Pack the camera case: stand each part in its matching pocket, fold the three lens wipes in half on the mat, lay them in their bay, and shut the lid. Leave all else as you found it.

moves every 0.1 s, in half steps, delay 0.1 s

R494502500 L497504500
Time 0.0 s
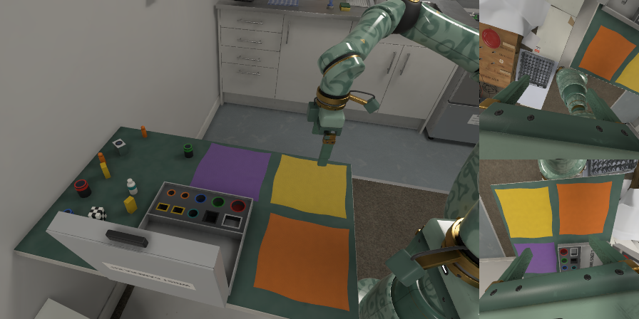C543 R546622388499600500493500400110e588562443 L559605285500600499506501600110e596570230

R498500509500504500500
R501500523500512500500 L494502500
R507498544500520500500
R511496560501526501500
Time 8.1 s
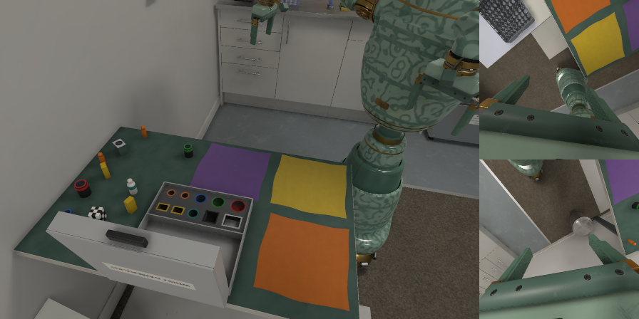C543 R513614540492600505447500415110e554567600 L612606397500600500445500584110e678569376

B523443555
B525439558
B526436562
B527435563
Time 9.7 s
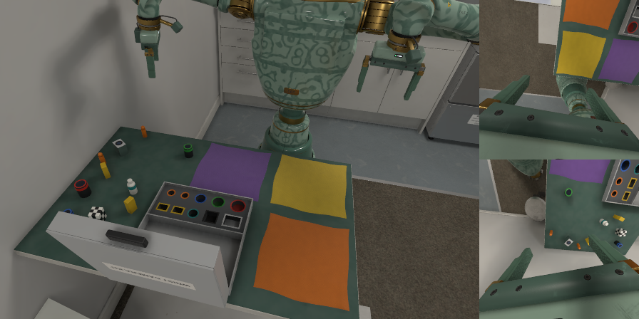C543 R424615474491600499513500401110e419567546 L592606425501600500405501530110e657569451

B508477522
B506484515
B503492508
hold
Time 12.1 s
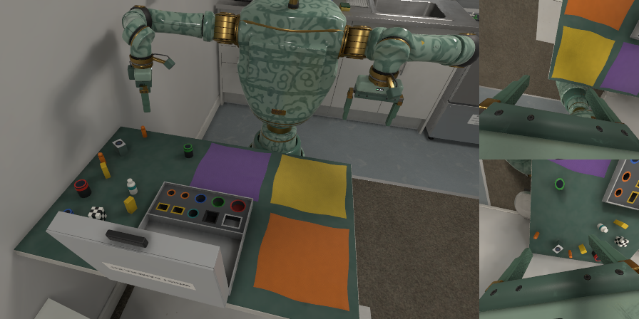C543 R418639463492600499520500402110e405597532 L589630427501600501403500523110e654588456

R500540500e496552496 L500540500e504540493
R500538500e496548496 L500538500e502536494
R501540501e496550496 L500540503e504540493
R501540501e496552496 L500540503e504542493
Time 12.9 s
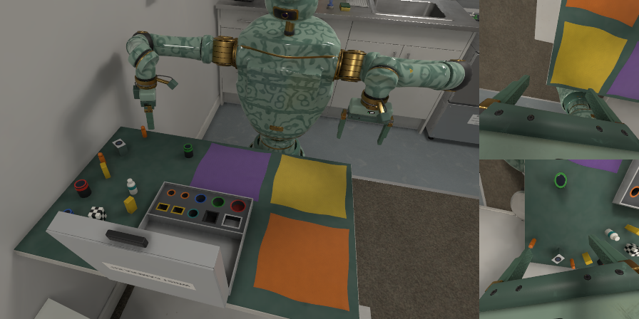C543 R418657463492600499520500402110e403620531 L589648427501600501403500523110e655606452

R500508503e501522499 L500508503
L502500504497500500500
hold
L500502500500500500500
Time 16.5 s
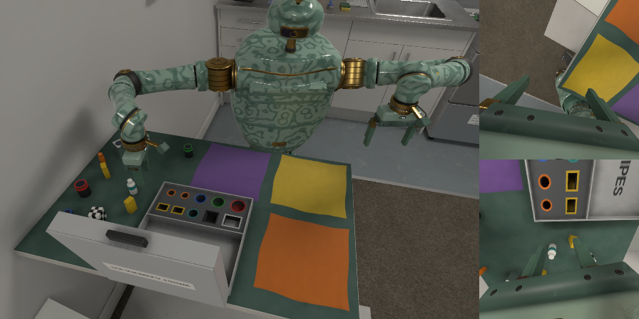C543 R422670403496600499495499400053e403628471 L610651426500600500400500495110e667609468

R472520478499532499500
R470520479500532497500
R470520479500532497500
R472520480499532499500
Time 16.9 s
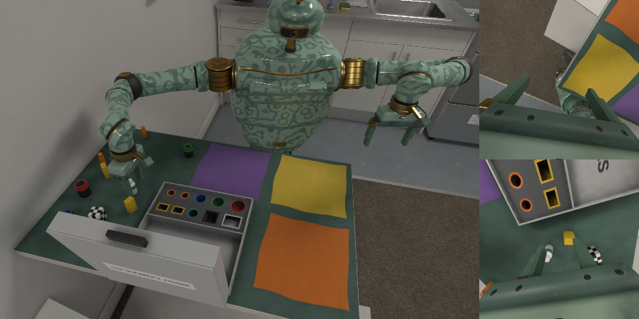C543 R416675398499600500470500405053e403629469 L610651426500600500400500495110e667609468

R478516483499526499500
R484510488499518499500
R491504495
hold
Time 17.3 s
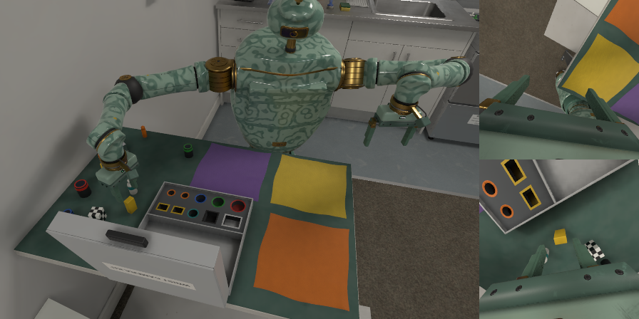C543 R411679394501600500452500412053e404630466 L610651426500600500400500495110e667609468

R500500500
hold
hold
R500508500
R500518500500502500500
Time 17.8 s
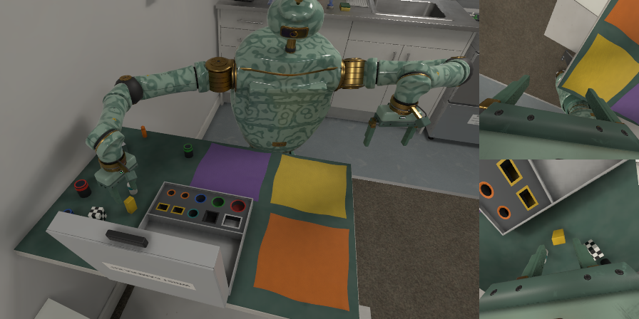C543 R411679394500600500452500412053e404630466 L610651426501600500400501495110e667609468

R501532501
R501538501
R500534500
R500524500
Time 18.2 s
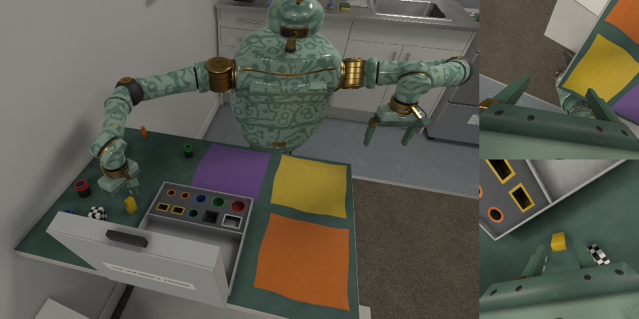C543 R411686394500600500451500413053e404632466 L610651426501600500400501495110e667609468

R500512500
hold
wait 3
R500500503501500501460
R500500503501500501460
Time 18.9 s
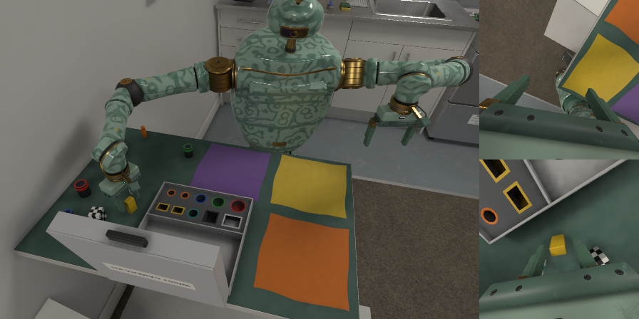C543 R411689394500600500451500413053e404633466 L610651426501600500400501495110e667609468

R500498500500500500460
hold
hold
hold
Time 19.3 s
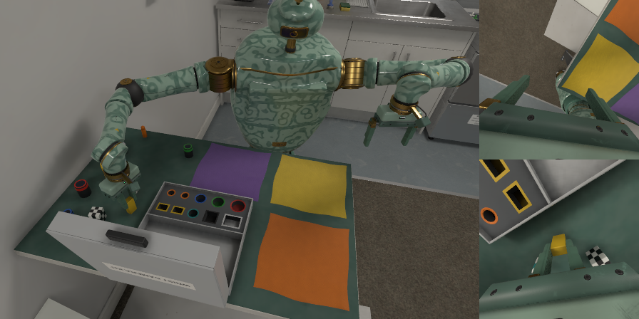C543 R411689394500600500451500413027e405633466 L610651426501600500400501495110e667609468

hold
R501484501
R501464501
R501446501
R503438500500502500500
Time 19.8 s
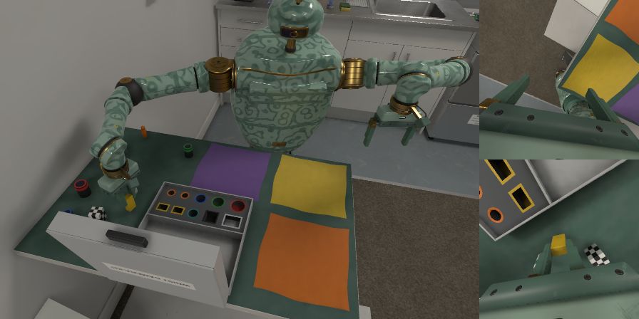C543 R411684394500600500451500413027e404632466 L610651426501600500400501495110e667609468

R508446499500508500500
R517460499501516501500
R525478498501524501500
R531490498500530500500
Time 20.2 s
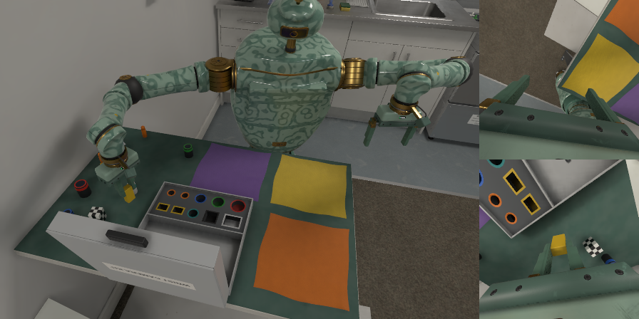C543 R414674393500600500443500417027e405629465 L610651426501600500400501495110e667609468

R532496497499532499500
R535498496500532500500
R535500496500532500500
R535500496500532500500
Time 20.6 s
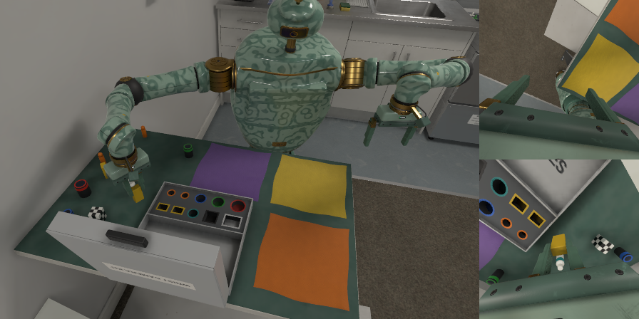C543 R421673392500600500425500433027e406630463 L610651426501600500400501495110e667609468

R534500498500532500500
R534500498500532500500
R535498496499532499500
R535498496499532499500
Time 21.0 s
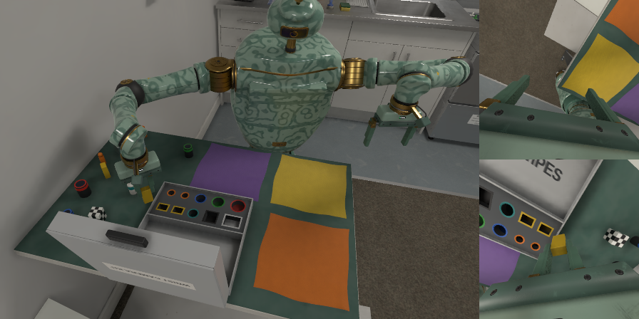C543 R428673392500600500411500454027e407630460 L610651426501600500400501495110e667609468

R535498496500532500500e506496487
R534500498500530500500
R532498497500532500500
R534498498500532500500
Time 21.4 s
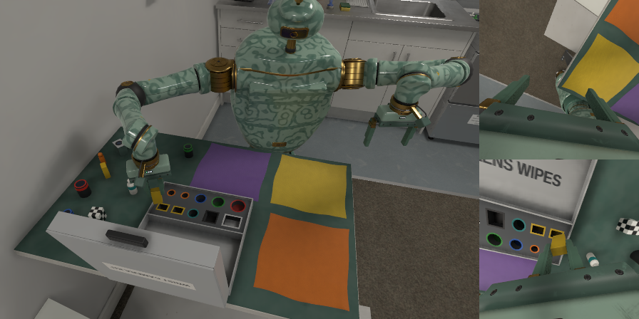C543 R436673391500600500403500476027e408630457 L610651426500600500400500495110e667610468

R535500496499532501500
R535500496499532501500
R535498496500532500500
R532498497500532500500
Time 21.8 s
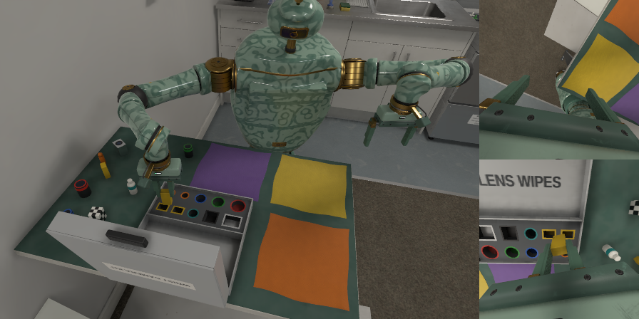C543 R443673390499600500400499501027e410632454 L610651426501600500400501495110e667610468

R531504498500530500500
R528512498500526500500
R517522499499516499500
R506526500
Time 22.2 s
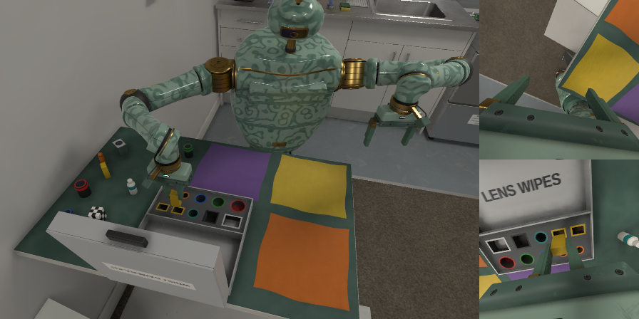C543 R450675389499600500402499522027e413633450 L610651426501600500400501495110e667610468

R500518503
R499506501
R500500500
hold
hold
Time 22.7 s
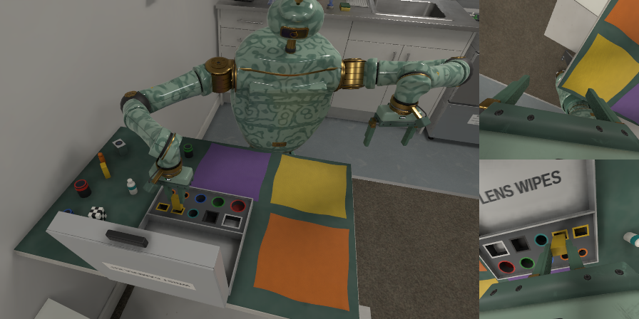C543 R450678389500600499403500523027e413635450 L610651426500600500400500495110e667610468

R497502503
R496508504
R497510503
R499508501
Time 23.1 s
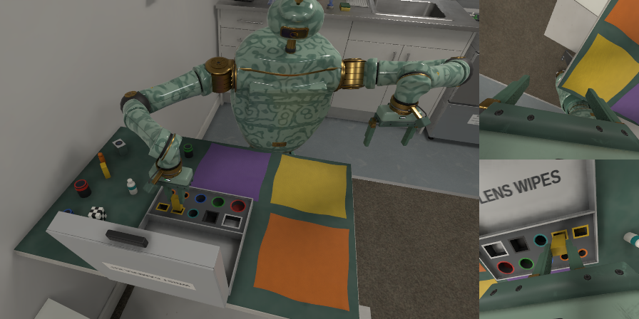C543 R450679389500600499403500523027e412636451 L610651426500600500400500495110e667610468

hold
hold
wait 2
R500500500
R500504500
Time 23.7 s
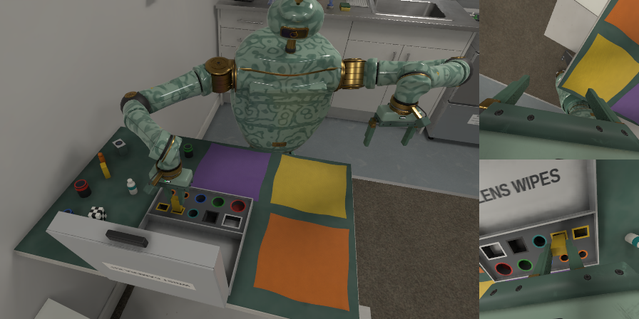C543 R449681389500600499403500523027e412636451 L610651426500600500400500495110e667610468

R500506500
R500508500
R501510501
R500510503
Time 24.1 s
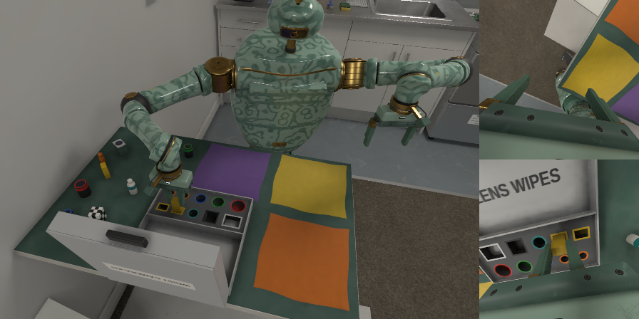C543 R449682389500600499403500523027e412637451 L610651426501600500400501495110e667610468

R499510501
R500510500
R500510500
R500510500
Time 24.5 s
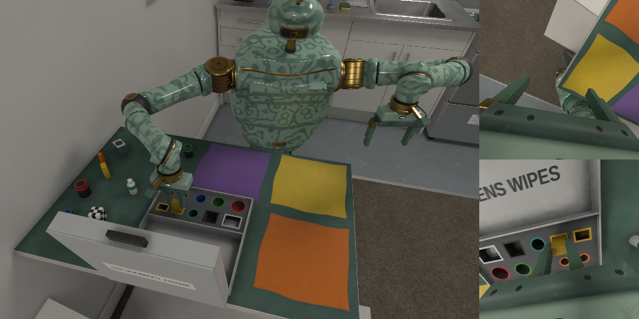C543 R449685389500600499403500523027e412638451 L610651426501600500400501495110e667610468

R499510501
R500508503
R500504503
R500498500
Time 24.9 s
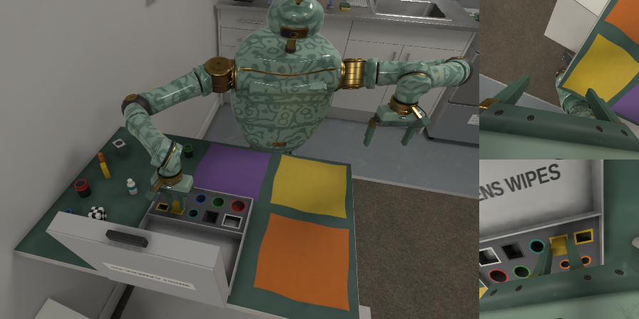C543 R449687389500600499403500523027e412639452 L610651426500600500400500495110e667610468

hold
hold
hold
hold
hold
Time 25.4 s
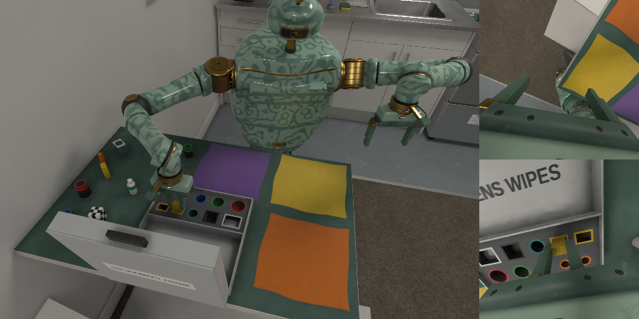C543 R449686389500600499403500523027e412639451 L610651426500600500400500495110e667610468

R501500501500500500510
hold
hold
R499498501
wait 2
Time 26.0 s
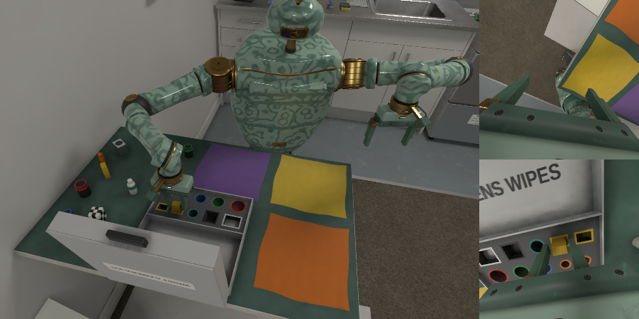C543 R449687389500600499403500523037e412639451 L610651426501600500400501495110e667610468

hold
R500482500
R499462501
R492450506
R478450513
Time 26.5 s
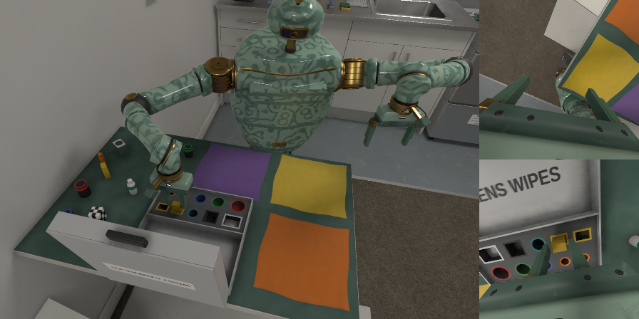C543 R449683389500600499403500523037e412637451 L610651426501600500400501495110e667610468

R456466525
R438486536
R430496540
R429498541503500500500
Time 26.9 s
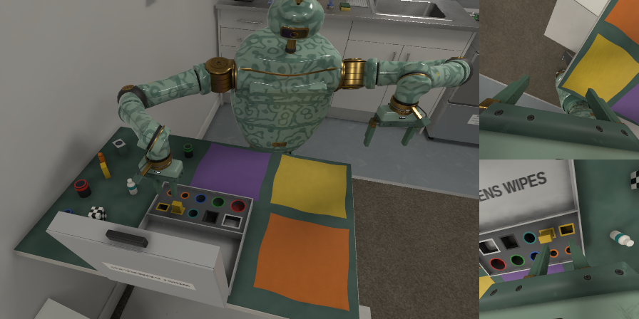C543 R441675394500600499403500523037e408633458 L610651426500600500400500495110e667610468

R429498541
R427500540
R427498540
R428498543
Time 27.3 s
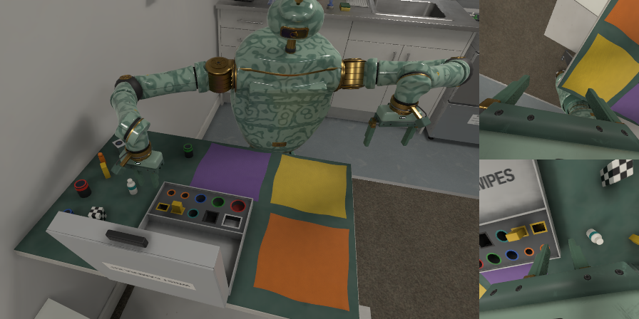C543 R423675404500600500403500522037e402631474 L610651426500600500400500495110e667610468

R429500541
R431502538
R455510527
R478520513
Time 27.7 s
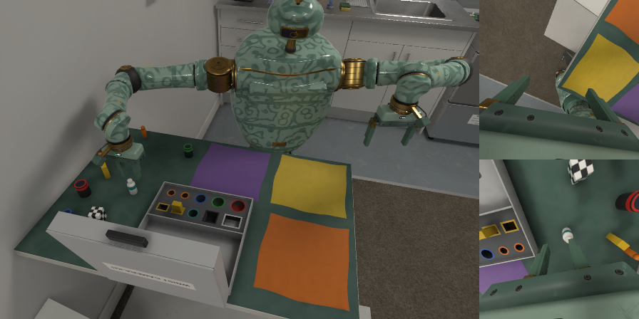C543 R409676411500600500403500523037e400629483 L610651426500600500400500495110e667610468

R493516505
hold
hold
hold
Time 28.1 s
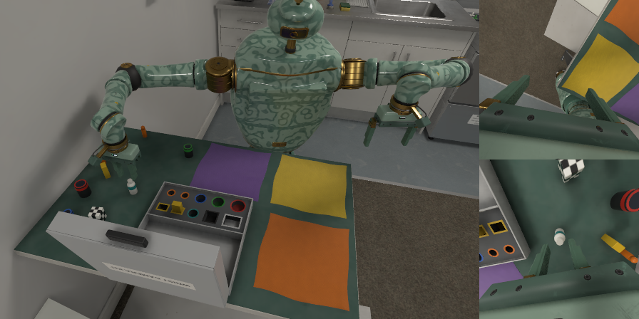C543 R407679413500600500403500523037e400628485 L610651426500600500400500495110e667610468

R500512500500498500500
R500526500
R499540501
R499548501
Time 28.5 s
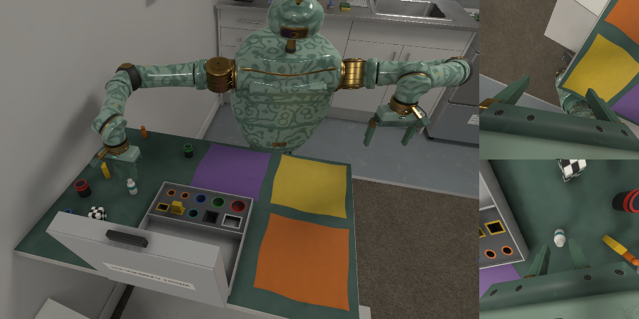C543 R407682413500600500402500522037e400629485 L610651426501600500400501495110e667610468

R499542501
R500530500
R499516501
hold
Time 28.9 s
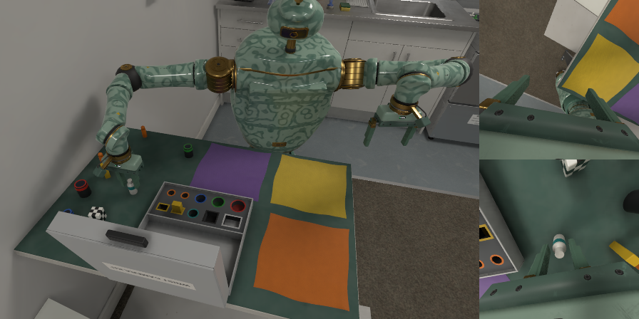C543 R406690413500600500402500522037e400629485 L610651426501600500400501495110e667610468

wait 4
R501498501
hold
hold
hold
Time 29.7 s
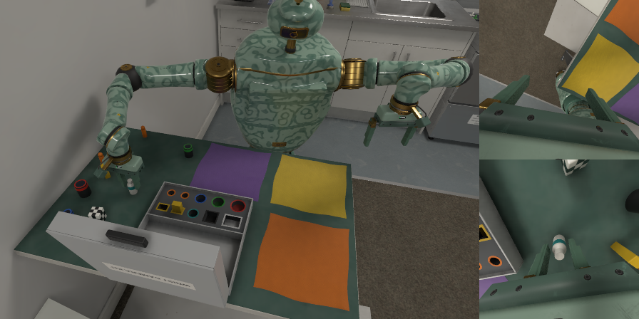C543 R406691413500600500402500522037e400629485 L610651426501600500400501495110e667610468

R500498500500500500463
hold
hold
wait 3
R499480501
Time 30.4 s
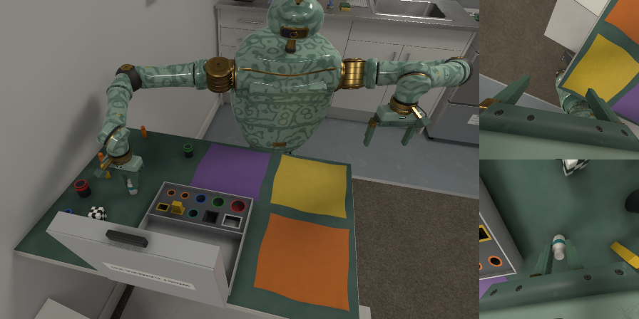C543 R406691413500600500402500522024e400629485 L610651426501600500400501495110e667610468

R499458501
R501434501
R504422498
R519432490
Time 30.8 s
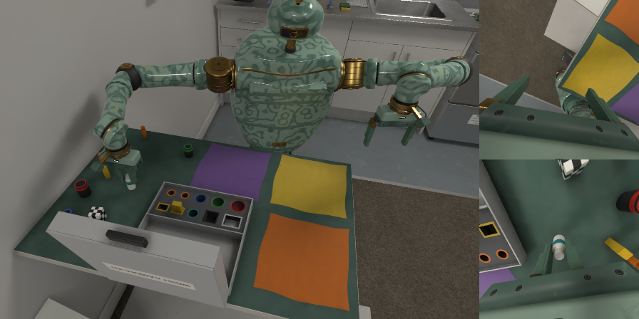C543 R406683413500600500402500522024e400629485 L610651426501600500400501495110e667610468

R541454480
R562476469
R576492463
R581498462
